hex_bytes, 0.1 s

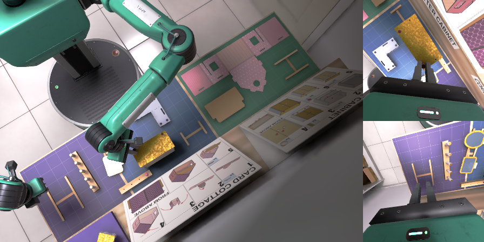R -490 1092 -27, 0 100 1, 85 0 53, 15. L -174 1100 120, 33 94 -7, -21 0 -98, 10. Base. Camera 1288, 0 98 20, 100 0 0

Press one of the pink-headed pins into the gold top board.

800800800800800800DC37FE807810800800800FFB800800800
